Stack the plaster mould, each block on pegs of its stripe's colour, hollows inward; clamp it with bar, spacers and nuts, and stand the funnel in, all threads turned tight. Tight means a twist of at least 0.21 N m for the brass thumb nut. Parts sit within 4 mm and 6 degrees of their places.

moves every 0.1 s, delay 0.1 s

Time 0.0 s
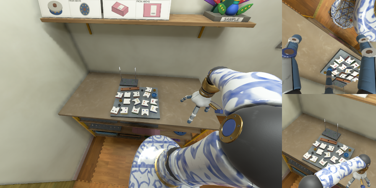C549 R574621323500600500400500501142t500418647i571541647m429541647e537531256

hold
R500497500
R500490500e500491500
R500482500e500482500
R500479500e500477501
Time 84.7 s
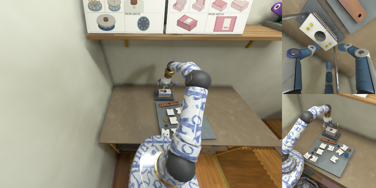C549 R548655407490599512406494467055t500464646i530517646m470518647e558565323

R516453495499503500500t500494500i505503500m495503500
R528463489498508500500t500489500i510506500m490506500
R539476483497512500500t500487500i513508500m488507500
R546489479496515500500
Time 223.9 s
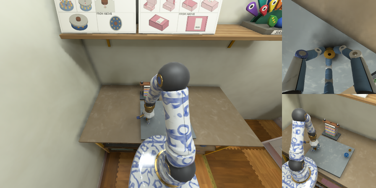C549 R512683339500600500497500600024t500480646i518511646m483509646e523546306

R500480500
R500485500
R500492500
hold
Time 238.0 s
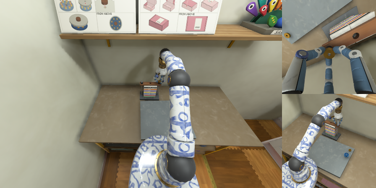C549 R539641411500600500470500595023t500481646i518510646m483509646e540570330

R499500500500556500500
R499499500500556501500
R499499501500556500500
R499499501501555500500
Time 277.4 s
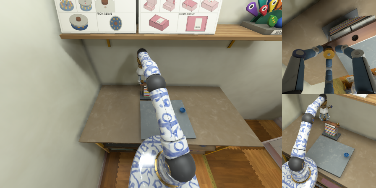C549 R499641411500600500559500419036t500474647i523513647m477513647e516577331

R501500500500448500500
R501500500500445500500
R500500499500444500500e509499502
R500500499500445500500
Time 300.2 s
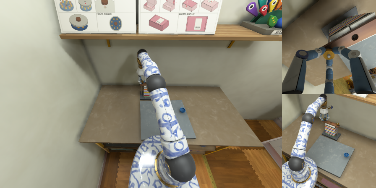C549 R500643411500600500545500411022t500482645i516508645m483512646e516578331

hold
Rm520478484
Rt500512495i479497490m517486489
Rt500504498i493500497m505494497
Rt500499500i500501500m499500500
Rt500499500i500501500m499500500
Rt500498500i501502500m498500500
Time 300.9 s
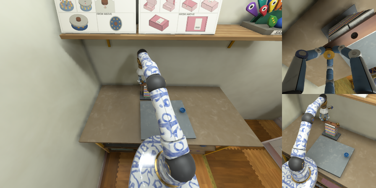C549 R500643411500600500542500409025t500480646i519508646m483513647e516577331

Rt500498500m498500500
Rt500495500i503504500m496501500
Ri504505500m496501500
Rt500496500m496500500
hold
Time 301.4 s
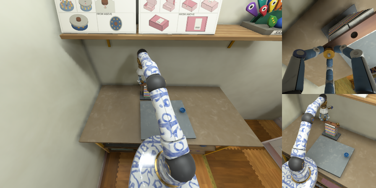C549 R499642411500600500542500409033t500475646i521511646m479514647e516577331

R500500500
hold
hold
R500491500500498500500
R500483500500492500500
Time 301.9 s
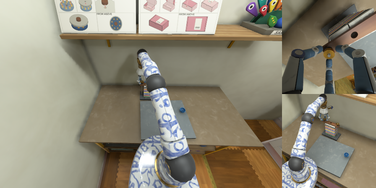C549 R499641411500600500542500409038t500473646i524514646m477514647e516577331

R501480499500476500500
R502482499499459500500
R507486500499450500500
R512492500500448500500
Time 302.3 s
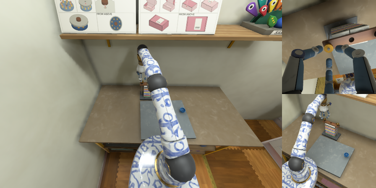C549 R500634411500600500576500435038t500473646i524514646m477514647e517577332

R517496499500447500500
R520499499500446499500t500500501
R520500500500447499500
R520500499500447500500e518493499
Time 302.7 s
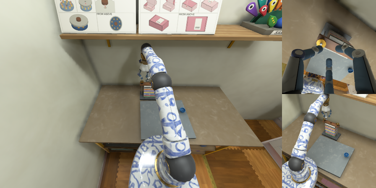C549 R508633411500600500599500516038t500473647i524514646m477514647e523574331

R521500499500447500500
R521500500500447500500
R520500500500447499500
R520500499500447499500
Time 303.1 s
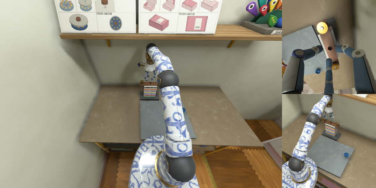C549 R516633411500600500566500575038t500473647i524514646m477514647e529571331

R521500499499447499500
R521500500499446500500
R520501500500447500500
R521501499500447500500
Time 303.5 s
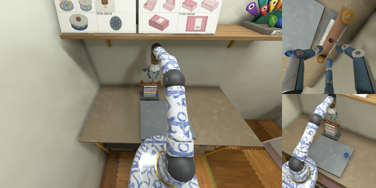C549 R524633411500600500494500600038t500473647i524514646m477514647e535571330

R521500499500447499500
R520501500500447499500
R520500499500447499500
R519500499500449500500
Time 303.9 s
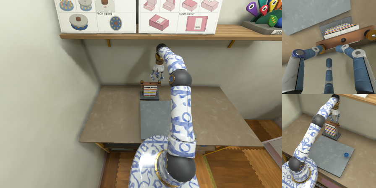C549 R533633411500600500426500567038t500473647i524514646m477514647e542570330

R516500500500458500500
R511500500500471499500
R505500499500485499500
R502500499500494500500
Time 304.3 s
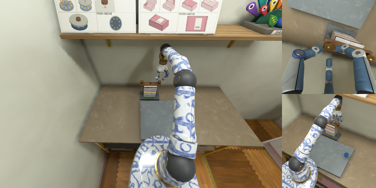C549 R539633411500600500402500519038t500473647i524514646m477514647e547570329

hold
hold
R499505500
R499510500
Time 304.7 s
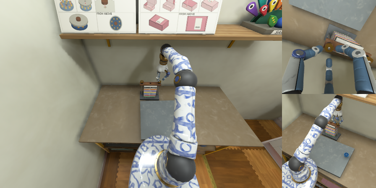C549 R539634411500600501401500517038t500473647i524514646m477514647e548570329

R500514501
R500515501
R500513500
R500511499
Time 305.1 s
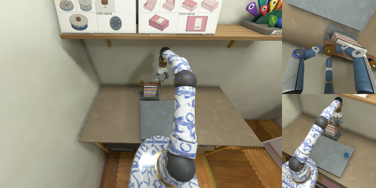C549 R539640411500600500401500517038t500473647i524514646m477514647e548571330

hold
R500502500
hold
Rt500506500i496498501m505497500
Ri491495501m509495500
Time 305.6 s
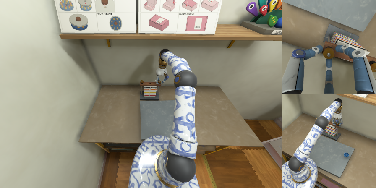C549 R539642411500600500401500517038t500474647i524514646m477514647e548571330

Rt500506500i491495500m504497500
Rt500501500i495497500m505497500
Rt500505498i495497497m505497498
Rt500513494i486492492m514492492
Rt500520490i478487486m522487486
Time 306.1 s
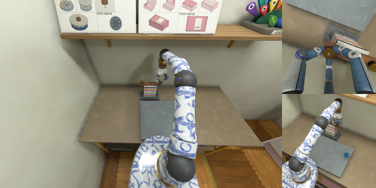C549 R539642411500600500401500517025t500479647i518510647m483510647e548571330

Rt500515493i482490490m517490490
Ri483491491m516491491
Rm516490491
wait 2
R500499500500517500500e501501501
R500499500500536500500
R500499500500548500500
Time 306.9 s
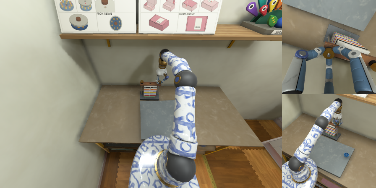C549 R539642411500600500403500525023t500480646i518509646m484510646e548571330

R500499500500554500500
R500499500500556501500i481494491m513487491
R500499500500556501500
R500499499500557500500i480495490m512485491
